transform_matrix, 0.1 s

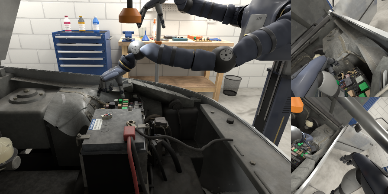R 600 -49 1134, 0 0 -100, 100 0 0, 96, tips 15 -12 123, 21 106 124, 4 106 125, -13 107 122, -28 104 102. L 784 166 867, 5 0 -100, -100 0 -5, 61, tips 15 4 125, 19 -99 126, 5 -44 88, -10 -40 66, -21 -39 60. Camera 674 879 1173, -5 -91 -41, -100 5 1
right matrix: 0.001 1.000 -0.001 0.600 1.000 -0.001 0.000 -0.049 0.000 -0.001 -1.000 1.134; gripper: 0.096; thumb: 0.015 -0.012 0.123; index: 0.021 0.106 0.124; middle: 0.004 0.106 0.125; ring: -0.013 0.107 0.122; little: -0.028 0.104 0.102
left matrix: 0.004 -0.999 0.054 0.784 -1.000 -0.004 0.004 0.166 -0.004 -0.054 -0.999 0.867; gripper: 0.061; thumb: 0.015 0.004 0.125; index: 0.019 -0.099 0.126; middle: 0.005 -0.044 0.088; ring: -0.010 -0.040 0.066; little: -0.021 -0.039 0.060

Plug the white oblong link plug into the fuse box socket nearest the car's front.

left matrix: 0.004 -0.999 0.054 0.784 -1.000 -0.004 0.004 0.167 -0.004 -0.054 -0.999 0.866; gripper: 0.072; thumb: 0.015 0.012 0.123; index: 0.016 -0.106 0.124; middle: 0.006 -0.045 0.076
